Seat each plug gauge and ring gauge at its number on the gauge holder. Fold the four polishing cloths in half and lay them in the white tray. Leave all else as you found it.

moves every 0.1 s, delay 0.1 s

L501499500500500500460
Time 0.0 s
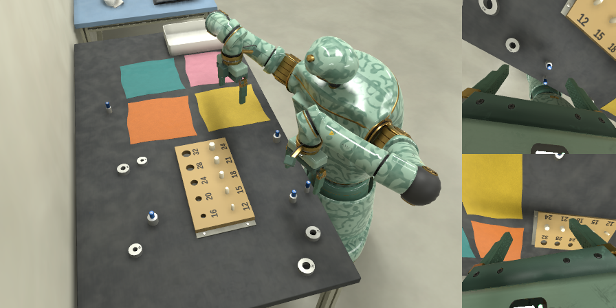C546 R499716526500600501556501417110e486687592 L550728442499600500443500582110e608686401

R501499500 L502501498500501500500
L503504496500502500500
R501499501 L506509490500505500500
L510513484500508500500
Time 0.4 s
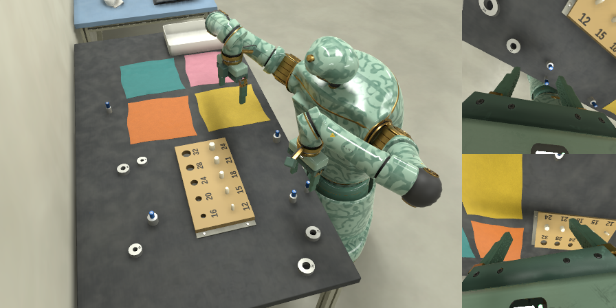C546 R499716526500600501556500417110e486687592 L550730441499600500445500583070e609687400

L513518478500511500500
L515522475500513500500
L516523474500513499500
L515523475500514499500
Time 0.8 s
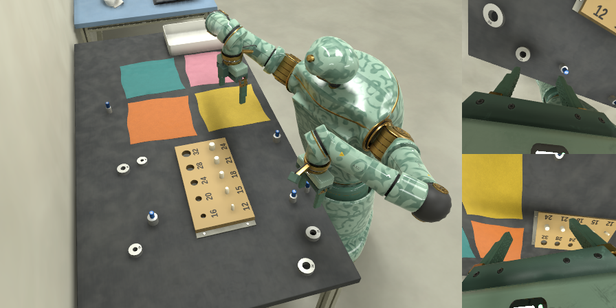C546 R499716526500600501556500417110e486687592 L555738431499600500459500591070e616696396

L513526479500512500500
L510530484500508500500
L507532489
L504531495499501500500
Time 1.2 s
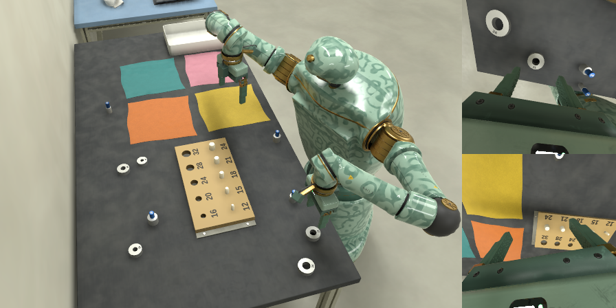C546 R499716526500600501556500417110e486687592 L560750423500600501473499596070e624707393

L502524498
L501516500
L500508500500500500500
hold
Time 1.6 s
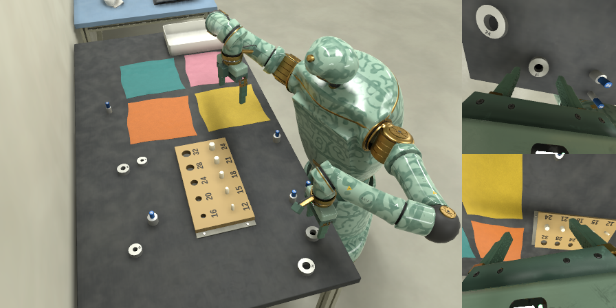C546 R499716526500600501556500417110e486687592 L561759422500600500474500596070e626712392

hold
L501499501
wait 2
L500501500
L500504500
L500508500
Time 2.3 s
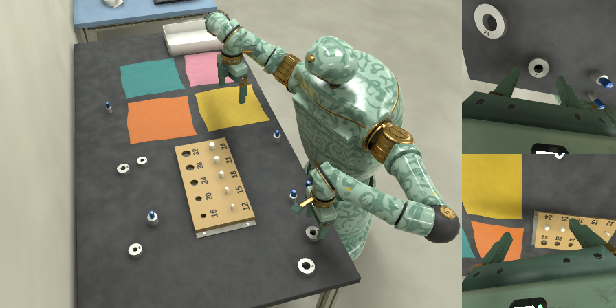C546 R499716526500600501556501417110e486687592 L561759422500600500474500596070e626713392

L501511500
L501513500
L500514500
L500514500
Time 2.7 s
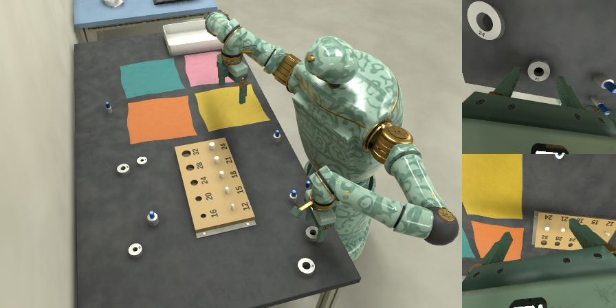C546 R499716526500600501556501417110e486687592 L561764421500600500474500596070e626715392

L500512500
L500508500
L500504500
hold
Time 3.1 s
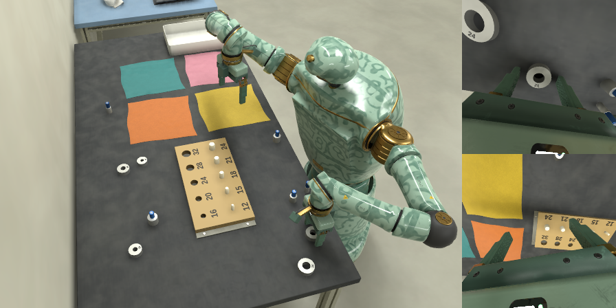C546 R499716526500600501556501417110e486687592 L560769421500600500474500596070e626718392

L501500500
hold
hold
hold
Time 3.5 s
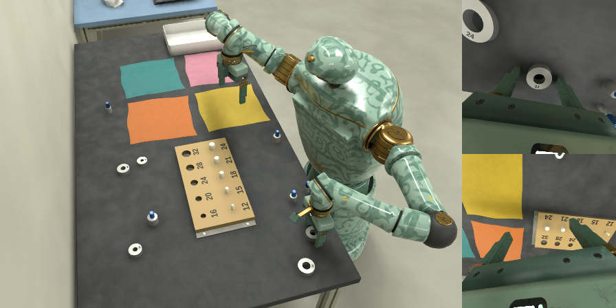C546 R499716526500600501556501417110e486687592 L560770421500600500474500596070e626718392

hold
L500499501
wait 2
L501499500500500500460
L501499500500500500460
L501499500500500500460
L500499501500500500460
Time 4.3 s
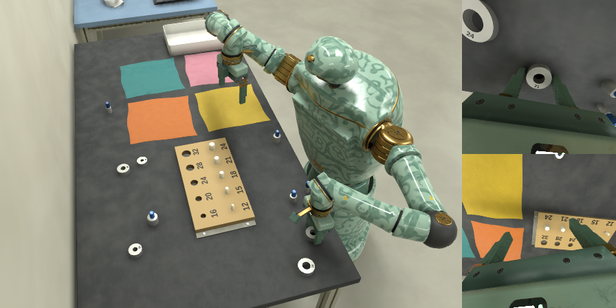C546 R499716526500600501556501417110e486687592 L561770421500600500474500596044e626718392

L500499501500500500490
L500499500500500500490
L501499500500500500490
hold
hold
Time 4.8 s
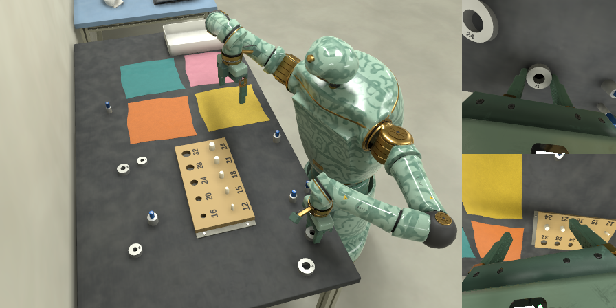C546 R499716526500600501556501417110e486687592 L561770421500600500474500597044e626718392

hold
L500495500
L500488500
L500477500
L500468501
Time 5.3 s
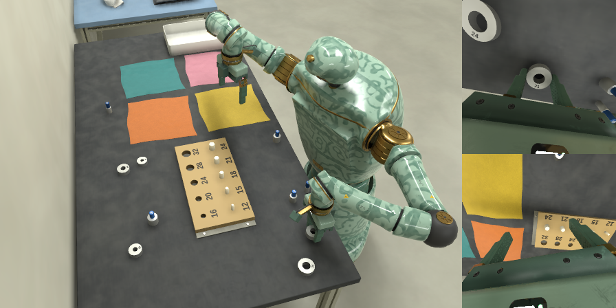C546 R499716526500600501556501417110e486687592 L561766421500600500474500596044e626717392

L497461503
L493458507
L484466515500502500500
L475478524500503500500
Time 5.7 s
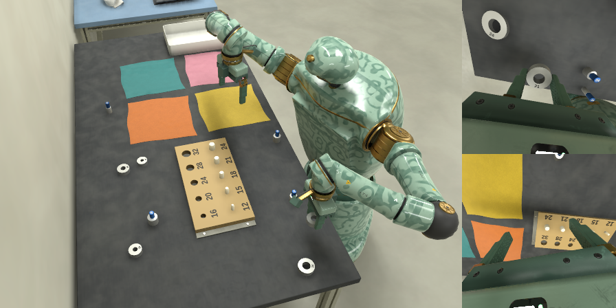C546 R499716526500600501556501417110e486687592 L558751423500600500474500597044e624709392

R500500500 L468490529500503500500
L466496532500503500500
L465498533500504501500
L466499532500504501500e455498512
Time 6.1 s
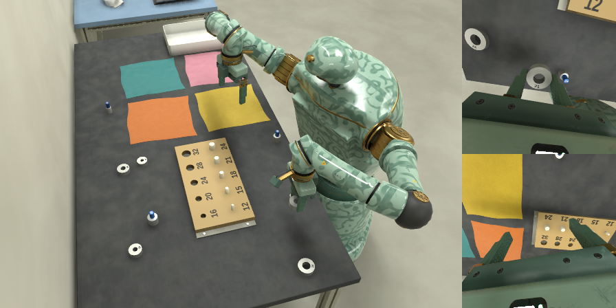C546 R499716526500600501556501417110e486687592 L545747436501600500479501598044e607702395

L466499532501503501500
L466500532501503501500
L465499532500504501500
L465499532500504501500
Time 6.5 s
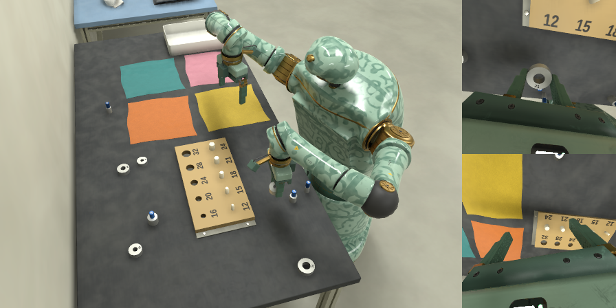C546 R499716526500600501556501417110e486687592 L531746449501600500484500599044e588700402

L465499533500503501500
L466499532500503501500
L466499532500504501500
L466499532500504501500e467504531
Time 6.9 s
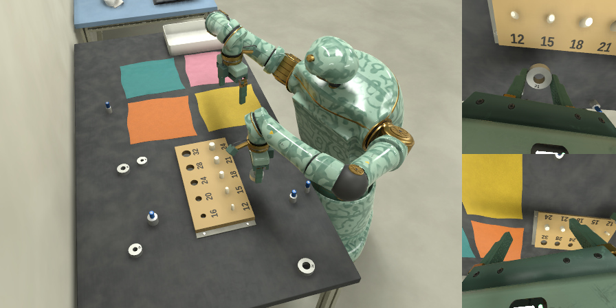C546 R499716526500600501556501417110e486687592 L517746463501600500489501599044e572698413

L466499532501503501500e468506533
L465499531501503501500e470505536
L465499532500504501500e472506539
L465499532500504501500e474507542
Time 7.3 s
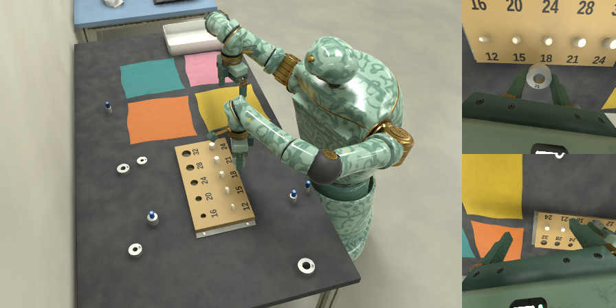C546 R499716526500600501556501417110e486687592 L502746476501600500494500600044e559700428

L465500532500504501500e477507545
L467502530500504501500e479508547
L475512524e485512536
L484521514
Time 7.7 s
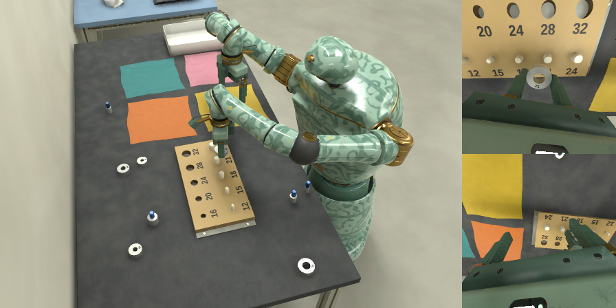C546 R499717526500600501556501417110e486687592 L489747489501600500499500600044e549702447

L492521506
L497514501
L500506500
hold
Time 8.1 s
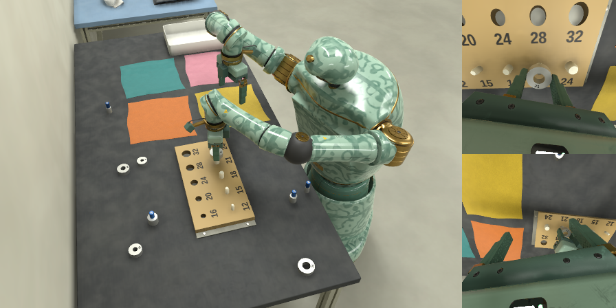C546 R499716526500600501556501417110e486687592 L486754492500600500499500600044e546708453

L501499500
hold
L501500500
L501502501
L501504501
L501504502
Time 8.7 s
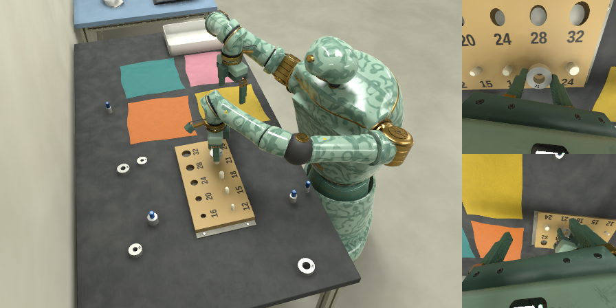C546 R499716526500600501556500417110e486687592 L486755492500600500499500600044e546708452

L500504501
L500504501
L501505500
L501504500
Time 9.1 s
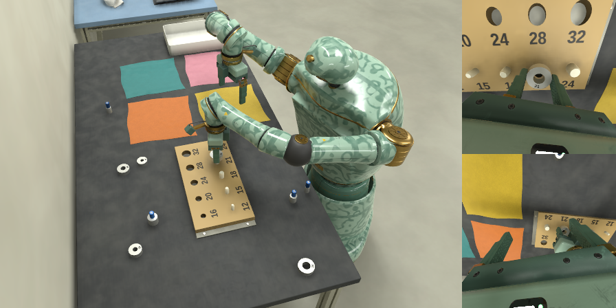C546 R499716526500600501556500417110e486687592 L486757492500600500499500600044e546710453

L501504500
L501504500
L501505500
L501504500
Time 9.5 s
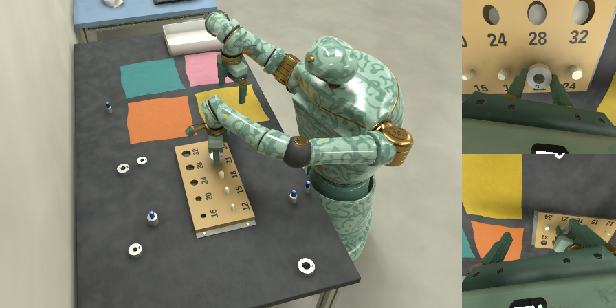C546 R499716526500600501556500417110e486687592 L486760492500600500499500600044e546711452

L500504501
L500504501
L501504500
L501504500
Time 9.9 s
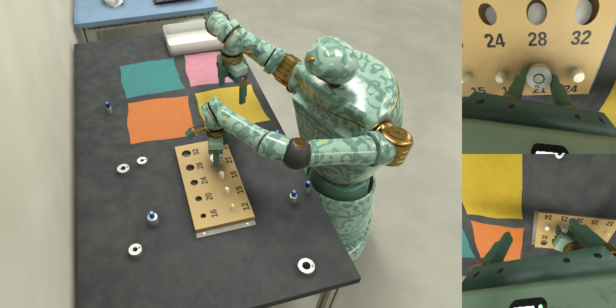C546 R499716526500600501556500417110e486687592 L486762492500600500499500600044e545712452

L501504500
L501504500
hold
L501499500
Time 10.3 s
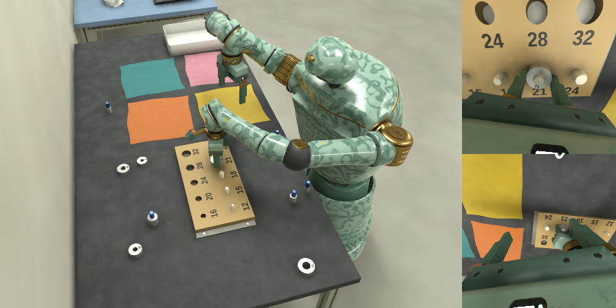C546 R499716526500600501556500417110e486687592 L486763492500600500499500600044e545713451

hold
hold
hold
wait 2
L500499500500500500512
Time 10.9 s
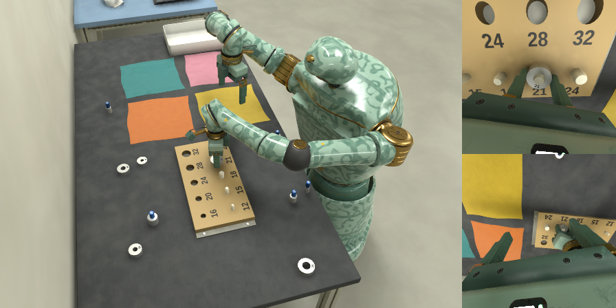C546 R499716526500600501556500417110e486687592 L486763492500600500499500600044e545713451

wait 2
L501500501
L501499501
L501495500
L501488500
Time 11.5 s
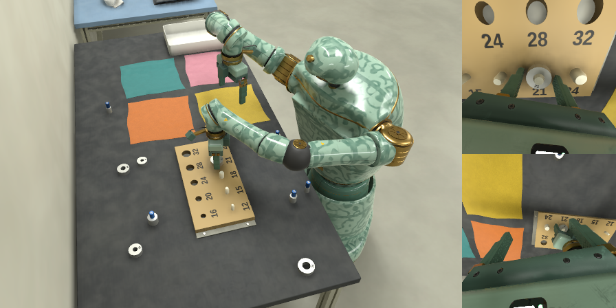C546 R499716526500600501556500417110e486687592 L486763492500600500499500600056e545713452

L501478500
L502469499
L511464496
L522466493500498500500
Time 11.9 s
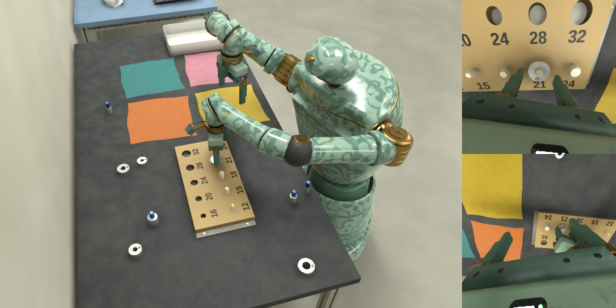C546 R499716526500600501556500417110e486687592 L486755492500600500499500600056e546708452

L534477488500496500500
L542490485500494500500
L546498484500493499500
L547500484500493499500
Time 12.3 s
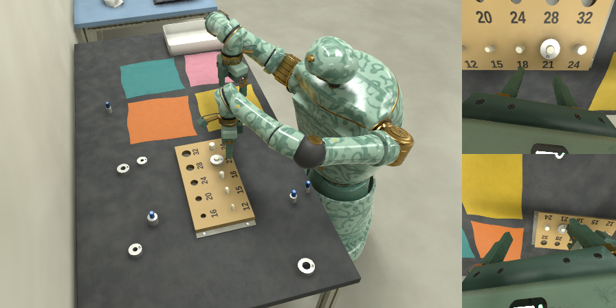C546 R499716526500600501556500417110e486687592 L498746488499600500495500600056e552700440

L547500484500494499500
L547500484500494499500
L546500484500494499500
L546500484501494499500e529494472
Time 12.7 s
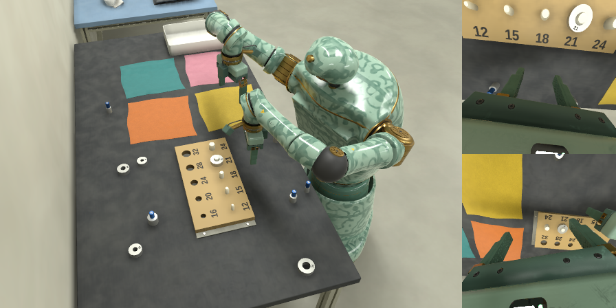C546 R499716526500600501556500417110e486687592 L517746481499600500485500599056e563695424

L547500484501494499500e531495473
L547500484500494499500e532495475
L547499484500493499500e534494477
L547500484500493499500e535497479
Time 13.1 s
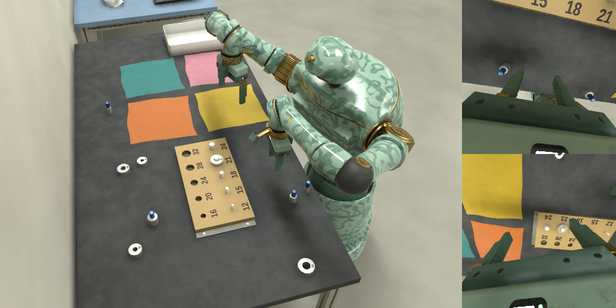C546 R499716526500600501556500417110e486687592 L536746474499600500477499597056e576693413

L546500484500494499500
L544501485500495499500
L537508489500495499500
L527516492
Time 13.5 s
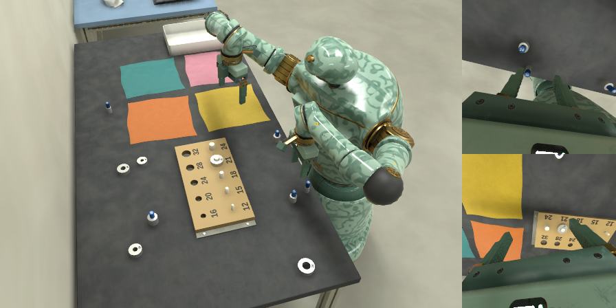C546 R499716526500600501556500417110e486687592 L554746467499600500469499595056e591691404

L515518496500498499500
L505513498
L501507500500500499500
hold
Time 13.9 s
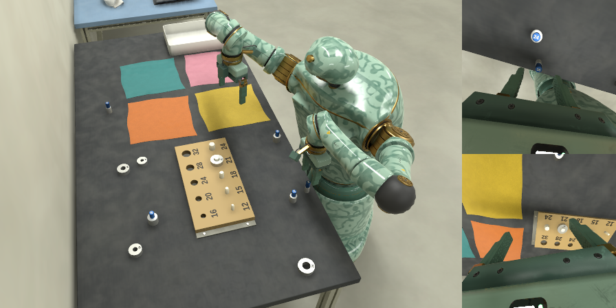C546 R499716526500600501556500417110e486687592 L561752464499600500465500594056e596695401

hold
hold
L501502500
L501505500
L501510500
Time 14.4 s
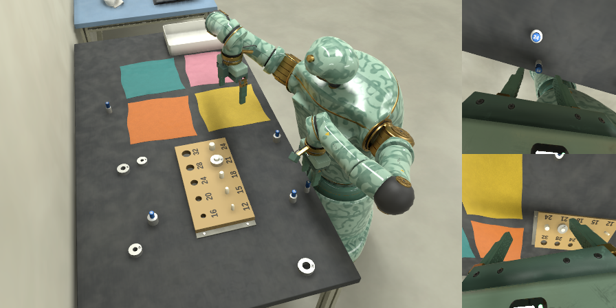C546 R499716526500600501556500417110e486687592 L561753464500600500466500594056e596695401

L500515500
L500517500
L500516501
L501512501
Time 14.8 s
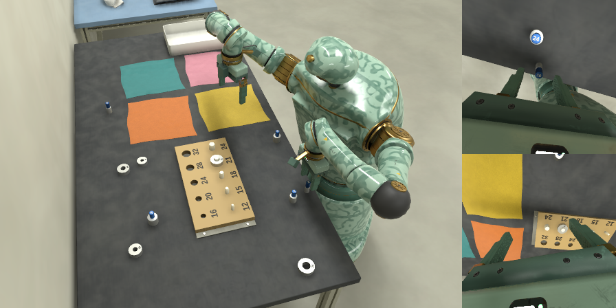C546 R499716526500600501556500417110e486687592 L561759464500600500466500594056e594699400

L501508501
hold
hold
hold
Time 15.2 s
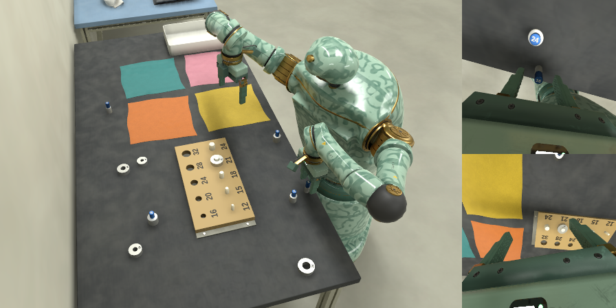C546 R499716526500600501556501417110e486687592 L561763464500600500466500594056e593702399

L501499500500500500460
L501499500500500500460
L500500500500500500460
L500500500500500500480
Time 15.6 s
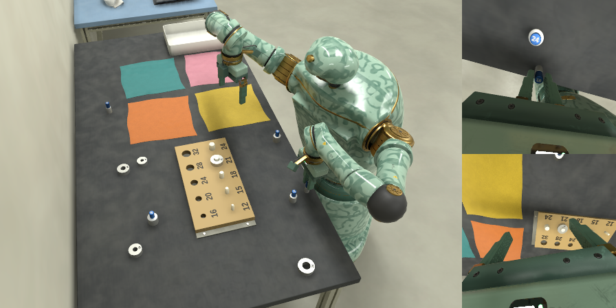C546 R499716526500600501556501417110e486687592 L561763464500600500466500594014e593702399

hold
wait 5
L500495500
L500489500
L500479500
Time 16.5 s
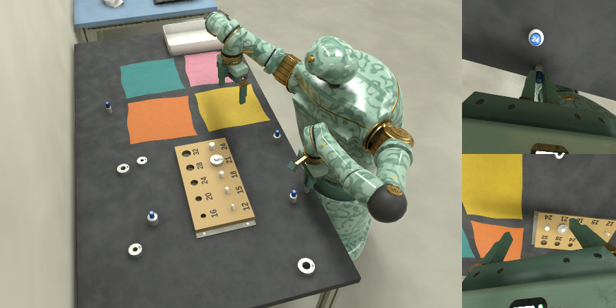C546 R499716526500600501556501417110e486687592 L561762464500600500466500594013e593701399

L500471500e507482504
Re500500500 L496464499e508480505
L489464496e505482506
L477475492500502500500
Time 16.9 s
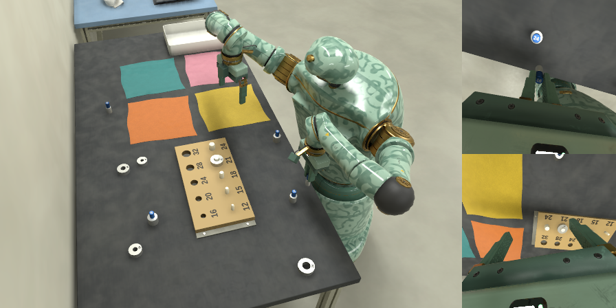C546 R499716526500600501556501417110e486687592 L561751464500600500466500594013e596694401

L465488488500504500500
L459497486500504500500
L458500485499504501500
L458500485499504501500
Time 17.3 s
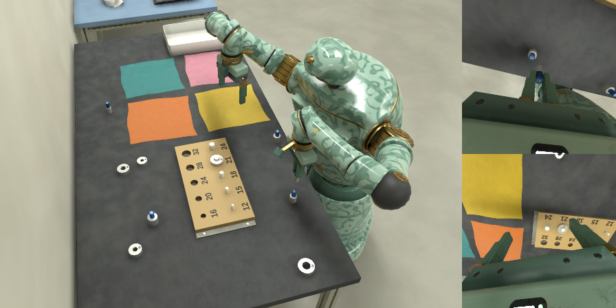C546 R499716526500600501556501417110e486687592 L548744460501600501470499595013e592693403

L458500485499504501500
L458501485500504501500
L458501485500504501500e476513509
L458501485500504501500
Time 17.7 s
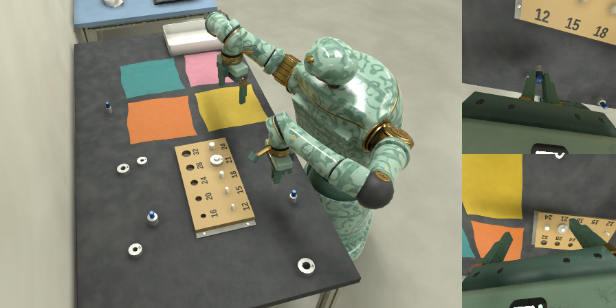C546 R499716526500600501556501417110e486687592 L530744454501600501475500597013e584696406

L458501486499504501500
L458501485499504501500
L458500485499504501500
L458500485499504501500
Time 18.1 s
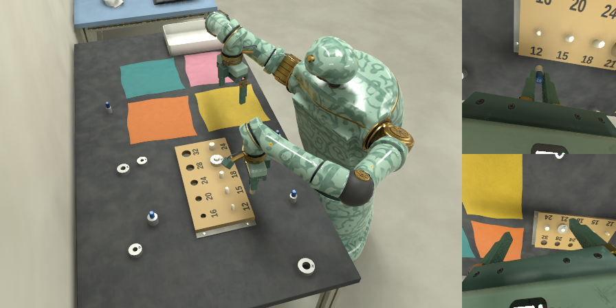C546 R499717526500600501556501417110e486687592 L513744448501600501481500598013e574700411

L458501486499504501500
L458503486500504501500
L458505485500503502500
L460506485499502502500
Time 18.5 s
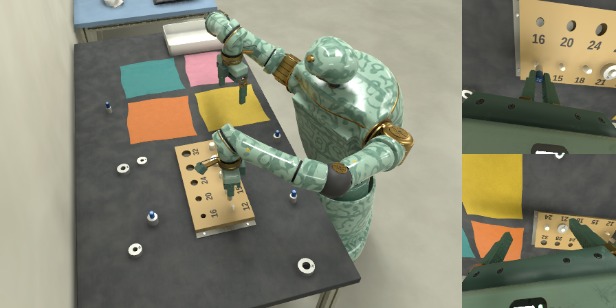C546 R499716526500600501556501417110e486687592 L495744442501600501487499599013e563704421

L463506486499502501500
L470511489499502501500
L477519492498502501500
L487520495
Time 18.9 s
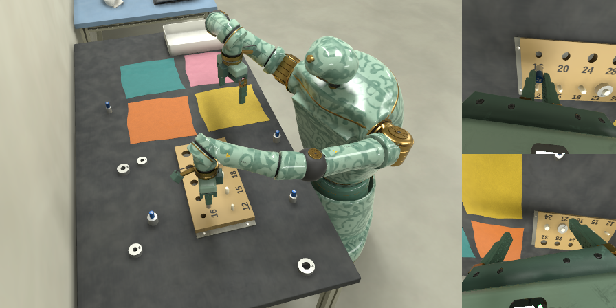C546 R499716526500600501556501417110e486687592 L480747436501600502490498599013e551707438

L495516498
L499509499
hold
hold
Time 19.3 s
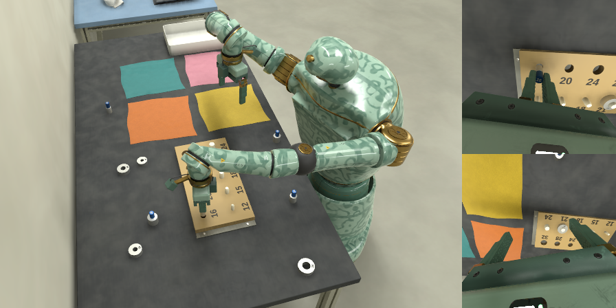C546 R499716526500600501556501417110e486687592 L477754435500600500491500600013e547711445

hold
hold
L501500501
L502501501
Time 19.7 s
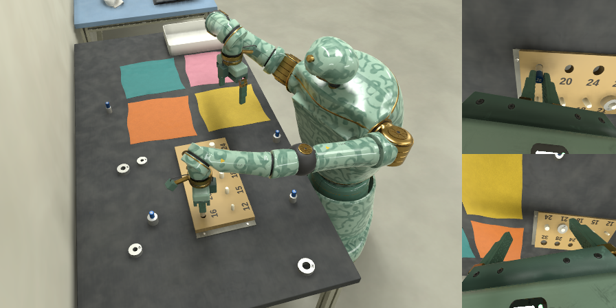C546 R499716526500600501556500417110e486687592 L476754435500600500491500600013e547711445

L502503501
L501504500
L500505500
L500505501
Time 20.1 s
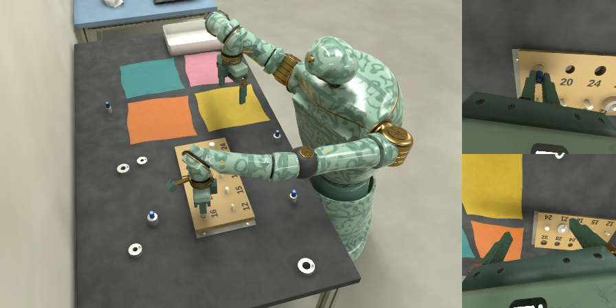C546 R499716526500600501556500417110e486687592 L477756435500600500491500600013e548712443

L501505501
L501505500
L501504500
L501504500
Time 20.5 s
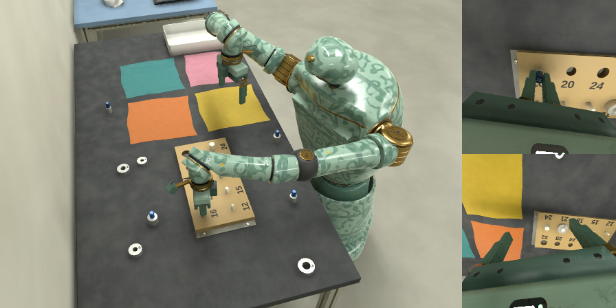C546 R499716526500600501556500417110e486687592 L477759435500600500491500600013e548713442

L501504500
L501505500
L500505500
L500505501
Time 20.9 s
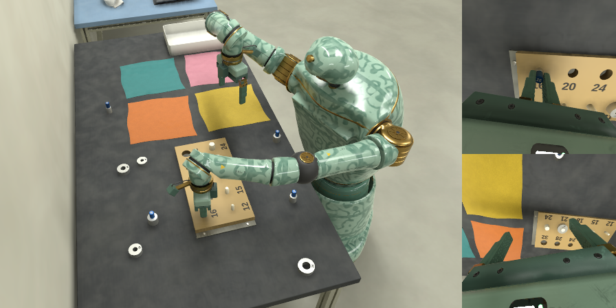C546 R499716526500600501556500417110e486687592 L477760435500600500491500600013e549715440

hold
L500500500
hold
hold
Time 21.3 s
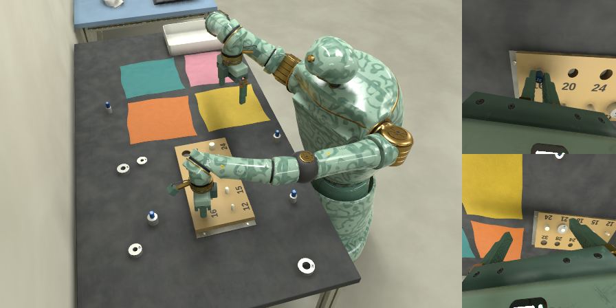C546 R499717526500600501556501417110e486687592 L477760435500600500491500600013e549715441

hold
hold
hold
L501500501500500500531
hold
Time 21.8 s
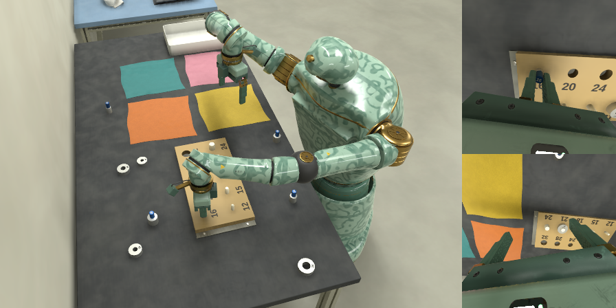C546 R499716526500600501556500417110e486687592 L477760435500600500491500600013e549715441

hold
hold
L500496500
L500492500
